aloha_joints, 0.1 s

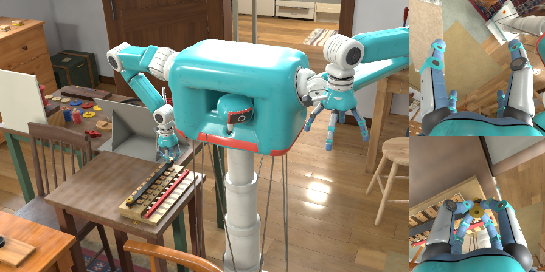R joints -47 76 -58 131 163 46 151, -94 -373 78, 0 1 -100, -34 94 1, 20, tips 0 -17 122, 16 0 122, 0 17 123, -17 0 122. L joints 14 123 14 123 -48 94 -51, 269 379 559, 0 0 -100, 1 -100 0, 126, tips 0 73 123, 73 0 123, 0 -73 123, -73 0 123. Torso joints 631. Base. Camera 1318 573 1162, -76 -41 -50, -45 89 -6
[0.240, 2.145, 0.246, 2.140, -0.832, 1.633, -0.893, 1.00, 0.000, 0.073, 0.123, 0.073, 0.000, 0.123, 0.000, -0.073, 0.123, -0.073, 0.000, 0.123, -0.826, 1.335, -1.004, 2.287, 2.841, 0.810, 2.637, 0.16, 0.000, -0.017, 0.122, 0.016, 0.000, 0.122, 0.000, 0.017, 0.123, -0.017, 0.000, 0.122, 0.631, 0.000, 0.000, 0.000]

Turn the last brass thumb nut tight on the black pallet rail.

[0.241, 2.144, 0.246, 2.140, -0.833, 1.634, -0.893, 1.00, 0.000, 0.073, 0.123, 0.073, 0.000, 0.123, 0.000, -0.073, 0.123, -0.073, 0.000, 0.123, -0.825, 1.339, -1.008, 2.291, 2.838, 0.812, 2.625, 0.05, 0.000, -0.015, 0.121, 0.014, 0.000, 0.121, 0.000, 0.014, 0.121, -0.015, 0.000, 0.121, 0.631, 0.000, 0.000, 0.000]
